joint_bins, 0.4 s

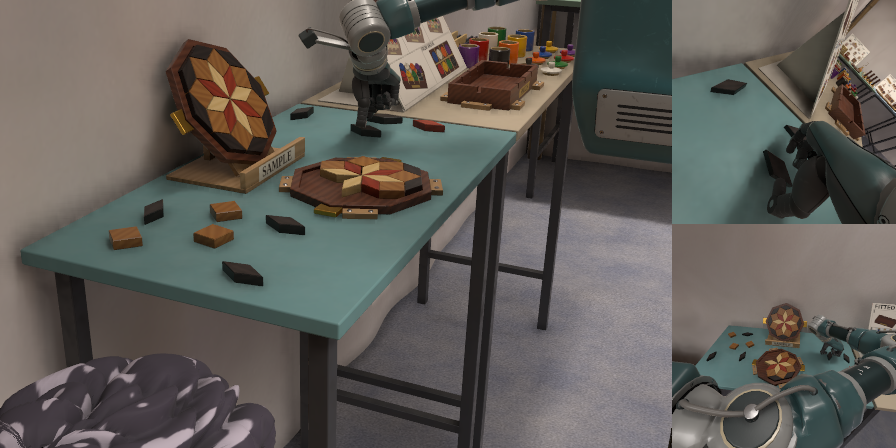R joints 88 61 -106 93 54 -89 119, 544 -409 19, 0 0 -100, 16 -99 0, 24, tips 17 20 106, 16 74 108, 7 43 74, -10 40 66, -22 39 60. Torso joints 644. Base. Camera -24 1041 479, 37 -85 -39, -92 -40 1

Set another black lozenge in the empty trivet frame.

124 127 128 127 126 131 130 47 128 132 128 129 124 127 128 128 128 128 128 128 128 128 128 128 128 128 128
